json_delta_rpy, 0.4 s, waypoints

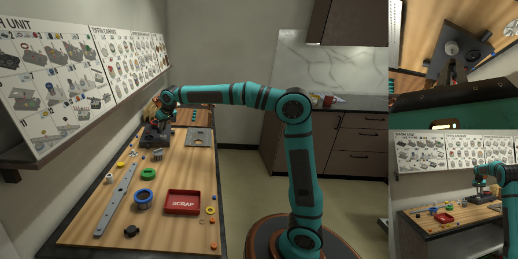R 765 -376 119, 27 -28 -92, 72 70 0, 14. Camera 574 646 579, 1 -91 -42, -100 -2 2

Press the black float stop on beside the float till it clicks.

{"arm": {"position": {"x": 0.3, "y": 1.8, "z": -3.1}, "grip": 0.07}}
